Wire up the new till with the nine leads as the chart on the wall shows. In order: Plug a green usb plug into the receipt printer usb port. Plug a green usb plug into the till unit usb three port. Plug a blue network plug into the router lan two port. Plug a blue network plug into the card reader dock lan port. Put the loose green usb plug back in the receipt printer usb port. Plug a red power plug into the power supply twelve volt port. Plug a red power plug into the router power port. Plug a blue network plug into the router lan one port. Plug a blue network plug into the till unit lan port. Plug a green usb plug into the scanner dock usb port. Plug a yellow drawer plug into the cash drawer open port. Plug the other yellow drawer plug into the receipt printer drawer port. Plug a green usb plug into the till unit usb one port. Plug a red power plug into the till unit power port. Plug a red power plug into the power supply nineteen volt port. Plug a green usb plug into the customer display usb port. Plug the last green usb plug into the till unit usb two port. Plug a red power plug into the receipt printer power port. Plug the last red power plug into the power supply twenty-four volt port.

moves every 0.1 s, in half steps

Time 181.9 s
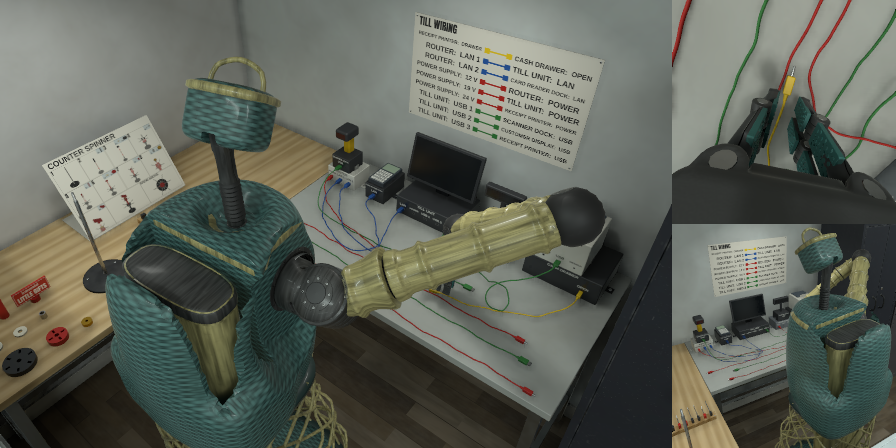C541 R573816546493600504550500587016e608678460

R498528502e505516520
R498524502e505516512
R498522500
R500512502
hold
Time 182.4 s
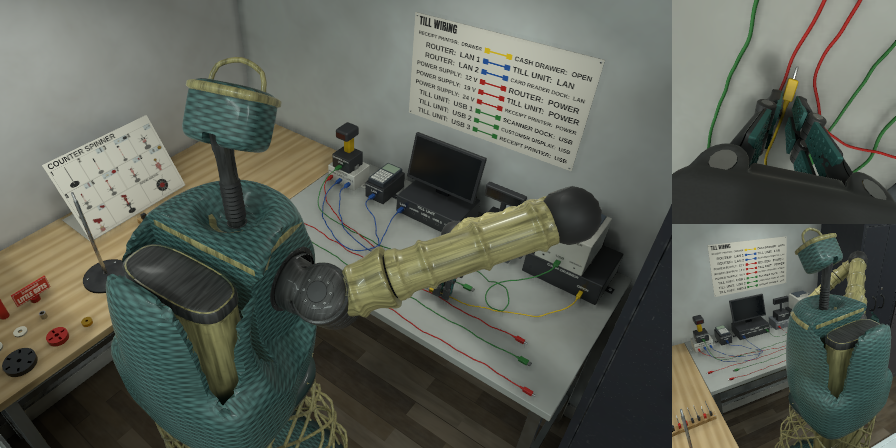C541 R573822546494600503549500587017e608680464

R498500500
R498500500500498500484
hold
hold
hold
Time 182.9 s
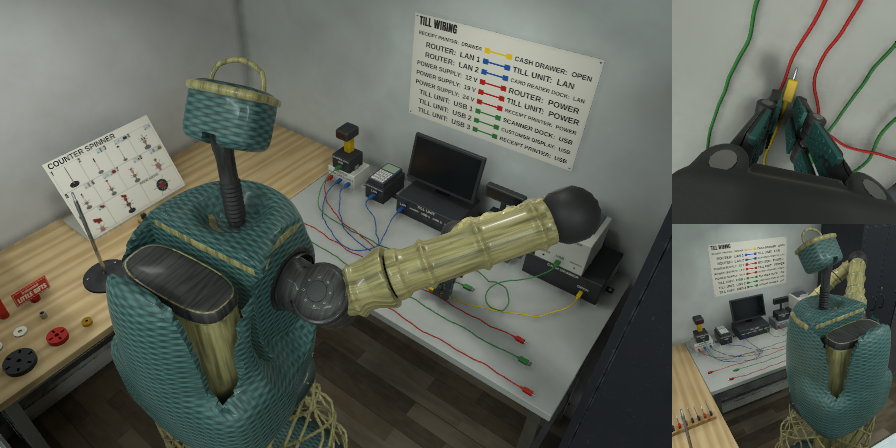C541 R573822546494600503549500587016e608680464

hold
hold
hold
hold
hold
hold
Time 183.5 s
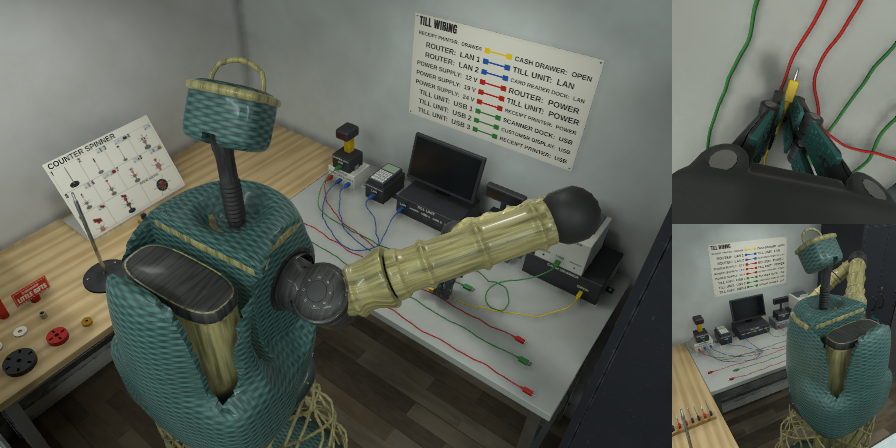C541 R573822546494600503549500587011e608680464

R500480498
R504458494
R519440479e496480432
R534434462500502500500e498486400
R545444451500514500500e496494392
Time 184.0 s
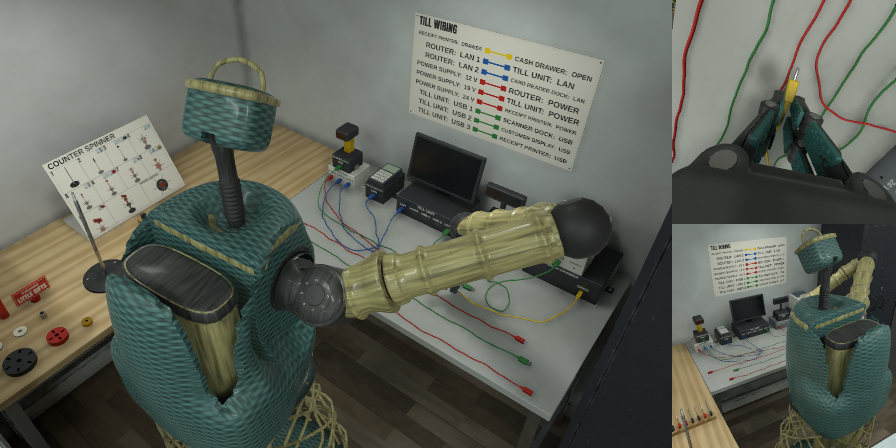C541 R577811542494600504549499587011e607677450

R549460449500528500500e494502399
R551474449498534500500e494510405
R553482447498536500500e491516409
R556486443498538498500e489522409
R558488439498540498500e486526407
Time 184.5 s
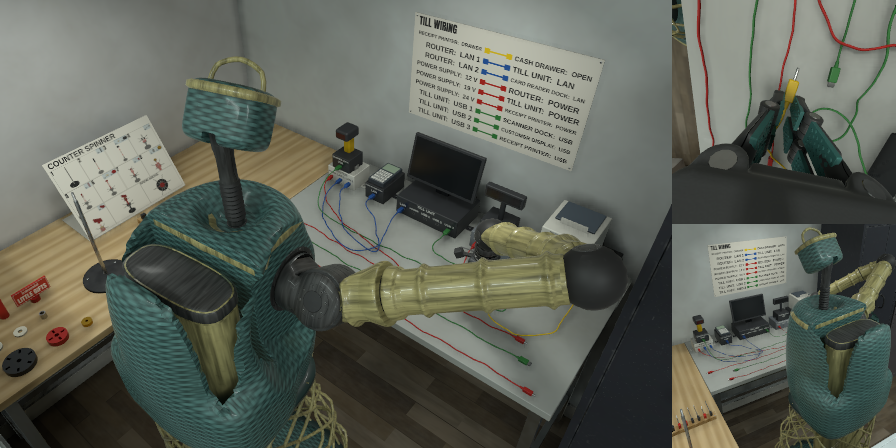C541 R591803527496600506573499568011e605681422

R556490441498540500500e483526413
R556490443498538500500e478500435
R555490447498538498500e472464464
R555490453498538498500e471440490
R557490457498540500500e469422512
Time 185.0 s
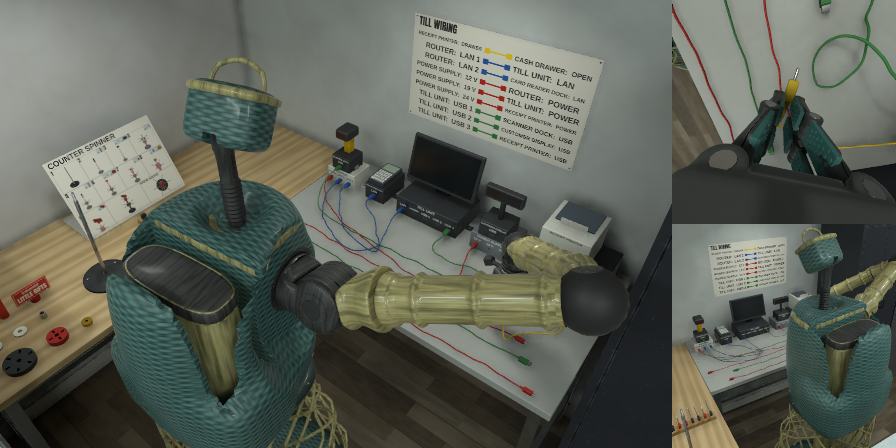C541 R608800510498600508594499534011e598678406

R558488465498540500500e470412532
R558488475498538500500e473414550
R559490486498538498500e476422565
R554492497498538498500e484440565
R550492505500538500500e493466548
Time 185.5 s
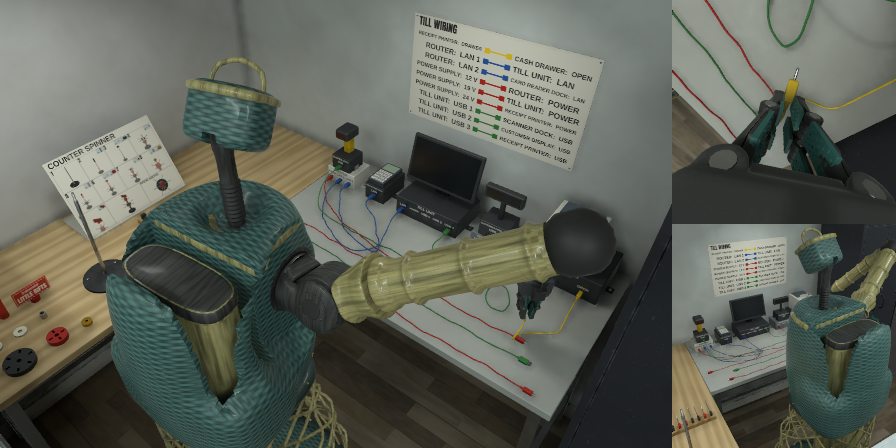C541 R623798505501600507600499498011e592657419

R549492513500538500500e502486536
R551494517500538498500e506496532
R551494525500538498500
R548492531500536498500
R550492535500536498500
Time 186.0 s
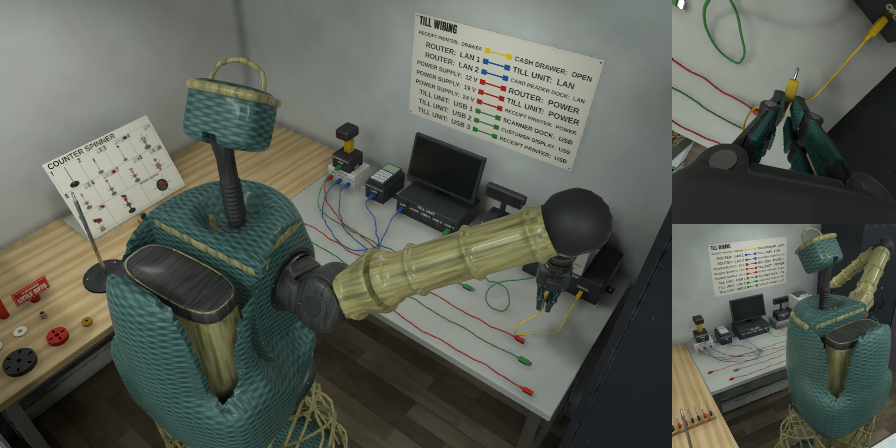C541 R637796512504600506593499463011e593655430

R550494539500538500500e511504551
R550496541500538500500e511506553
R548498541500536498500e511506555
R545500545500528498500
R545504547500516498500
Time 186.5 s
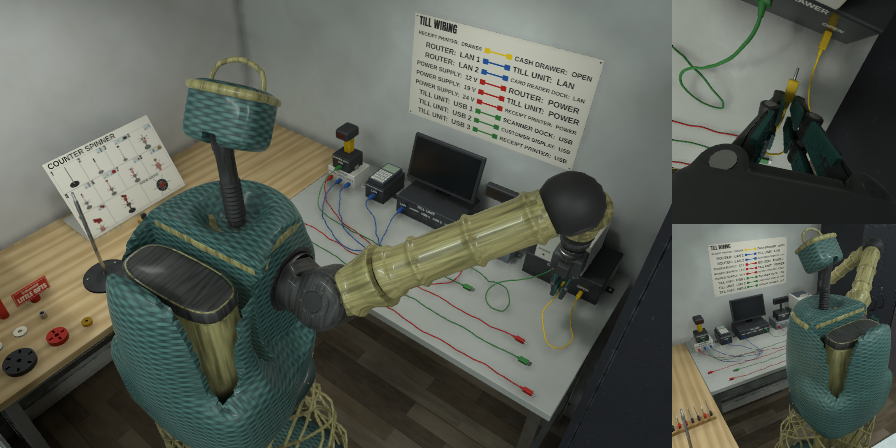C541 R650796522505600504578499438011e597657445

R540506542500508498500
R532506534
R517504519
R504500506
hold
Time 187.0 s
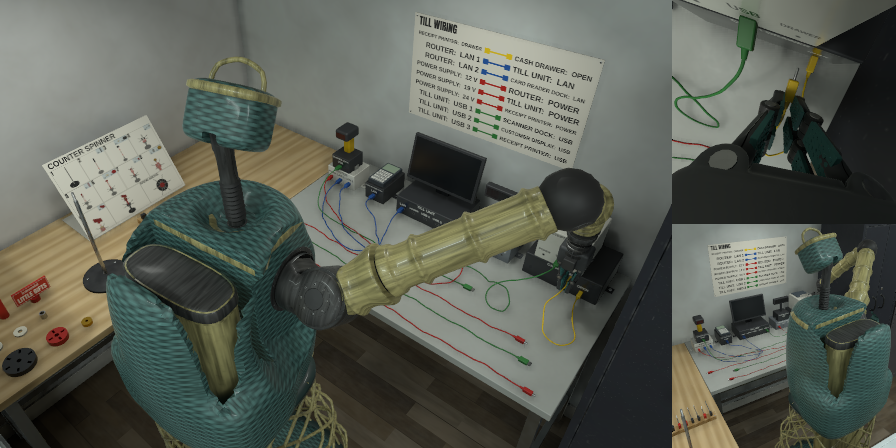C541 R657797529506600504576498435011e600661452

hold
hold
R501498512
R505498524502500502500
R506498526e508516506
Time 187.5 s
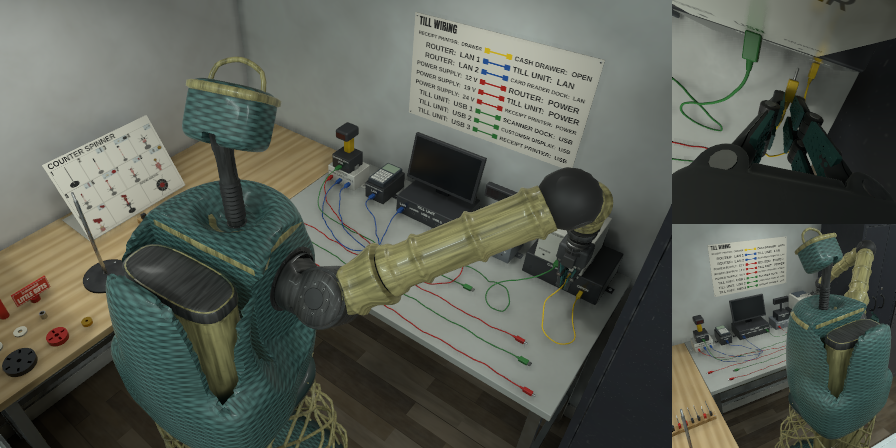C541 R657797532505600505576499435011e600662454

R509498521
R509498517
R509498517
R511498519
R511498519
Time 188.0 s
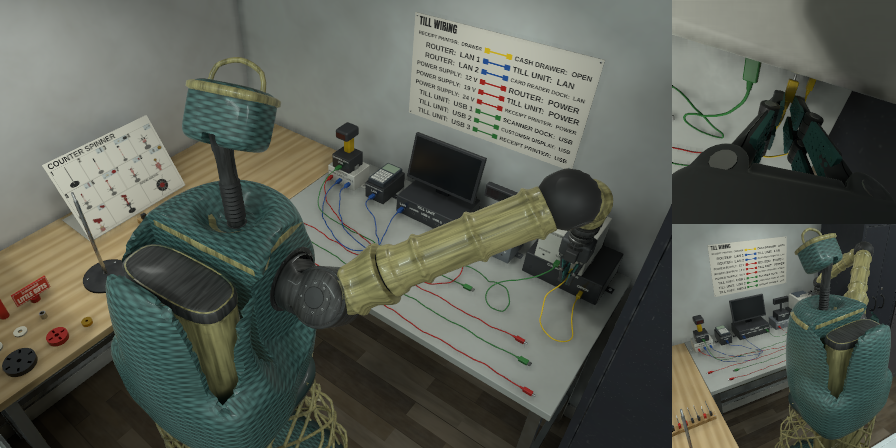C541 R660797536504600505576500435011e602665457

R515500521502500498500
R513500519
R509500513
R500500502
R500498500
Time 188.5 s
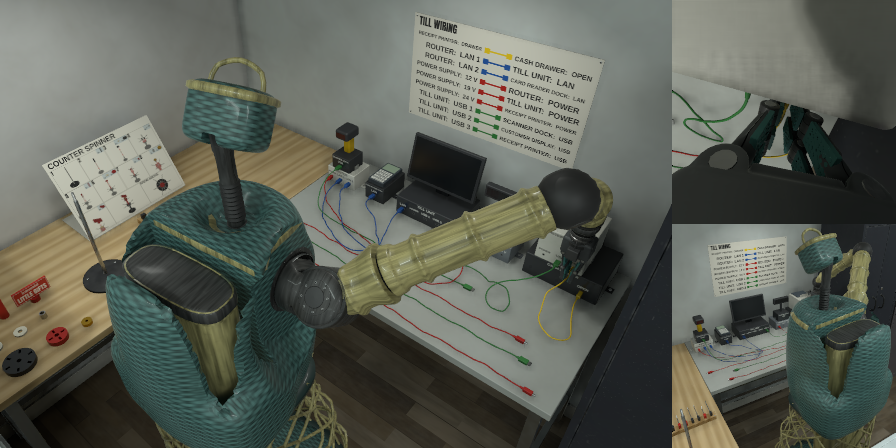C541 R662797538505600505576500435011e602666459

hold
hold
R500498502500500498516
hold
hold
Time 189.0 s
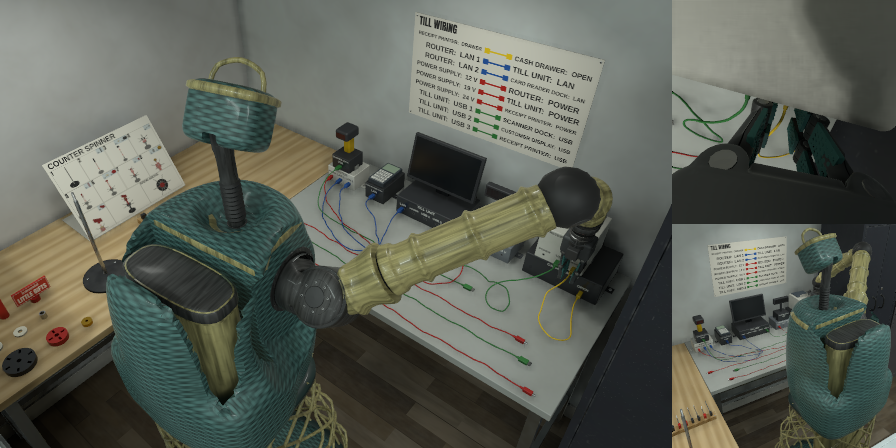C541 R662797539505600505576499435027e602665459

hold
R496490496
R490472491500502500500
R477458491500510500500e485470477
R456454497500522500500e475454488
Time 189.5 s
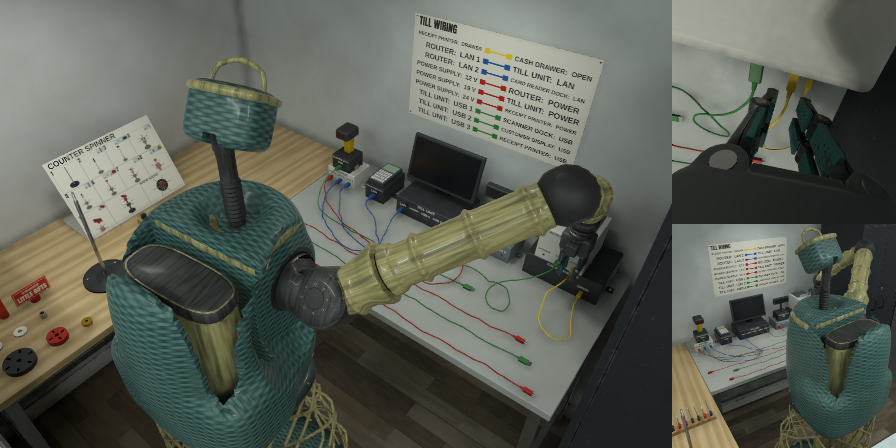C541 R659791537506600505572500431027e600662456

R437464508500530502503e465444514
R423478519500536502500e460440538
R410490523500538502500e455442549
R404496524498538502500e452444559
R402498526498538502500e450450565
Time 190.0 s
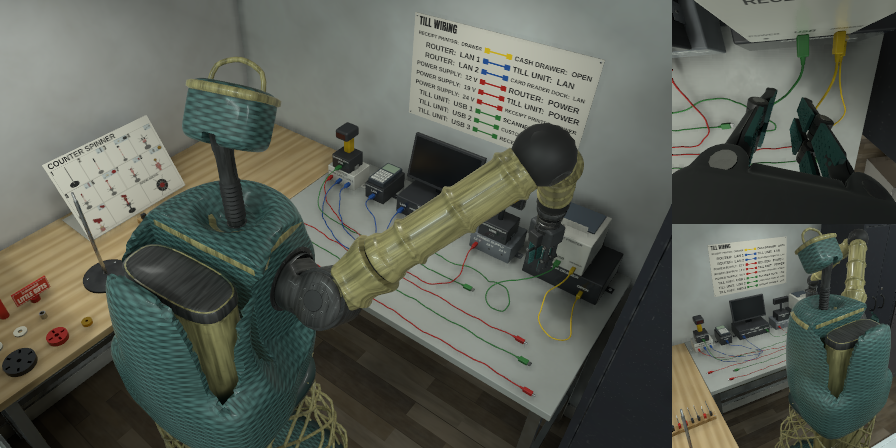C541 R636787543506600503545500411030e589646466

R404498530500538500500e446450569
R402500530500538502504
R400498530500538502500
R400498530500538502500
R402498530500538502500
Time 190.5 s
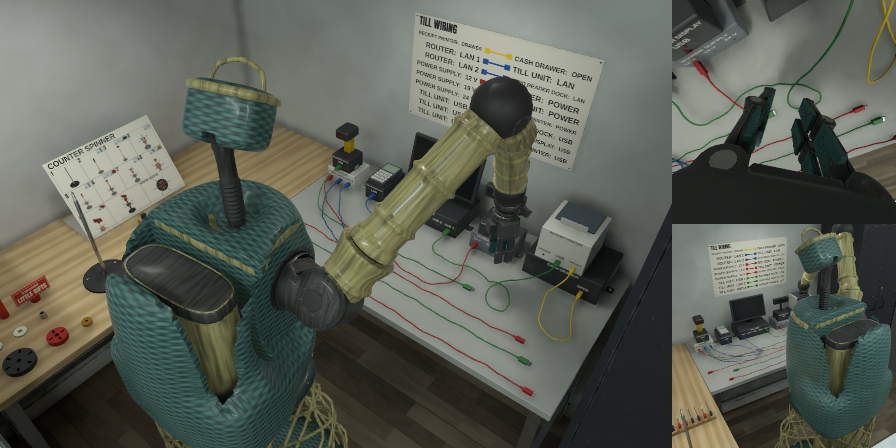C541 R609787552507600502510501401034e572633487

R404500528500536502500e434472562
R404500528500536502500e434476558
R412506525500538502504
R425518522500536502500
R441536518500536502500
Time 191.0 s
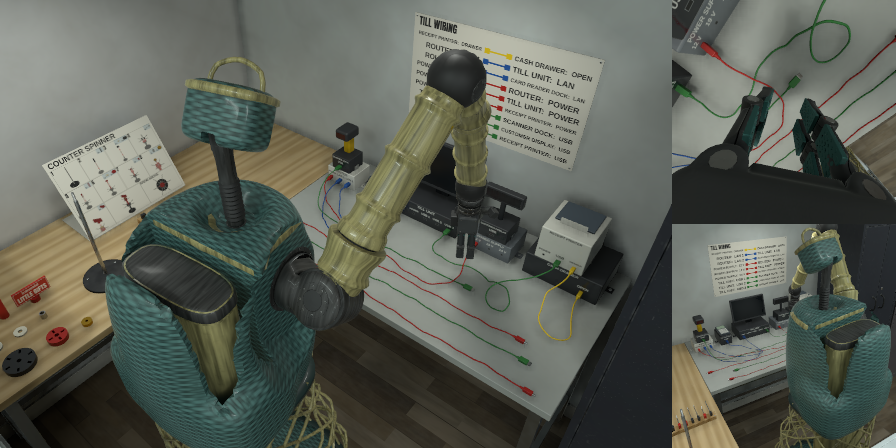C541 R586790559506600500475501403038e553627507

R457554513500536502500
R473566508500536502500
R486574505502534502500
R494572502502528500500
R500560500500522500500
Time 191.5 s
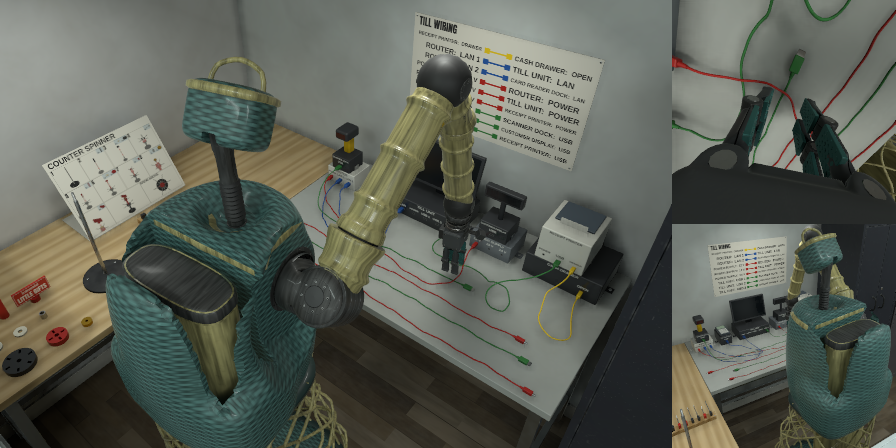C541 R581809561504600498447501415038e551638525

R500538500500514500500
R498516498500506500500
hold
R500498500
hold
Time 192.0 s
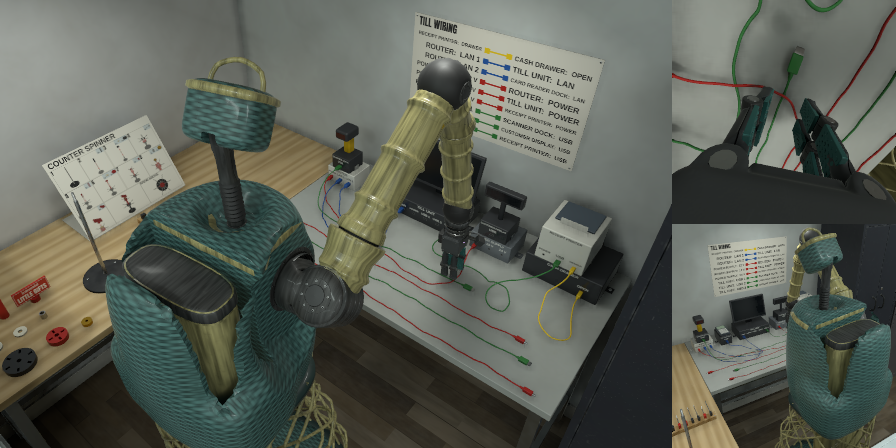C541 R581812561504600498443501418038e552642529

R494502508502502500493
R479508519502504502500e502506506
R468516528502506502486
R466522530502508502500
R474530525502506502500
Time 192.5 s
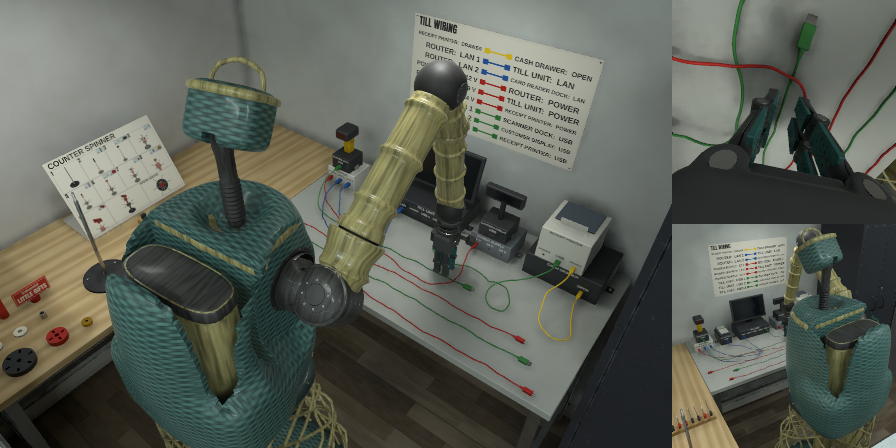C541 R575816567502600499439501421023e551644533

R489538511
R504534498
R513522489
R521508483
R525502479
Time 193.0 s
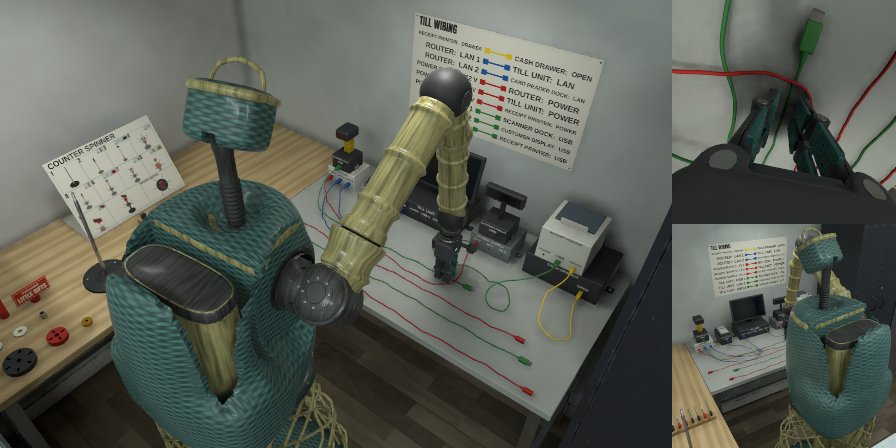C541 R577823565502600500439501421023e555650535

R527500480
R529500480
R527500480
R527500478
R527500478500500500497
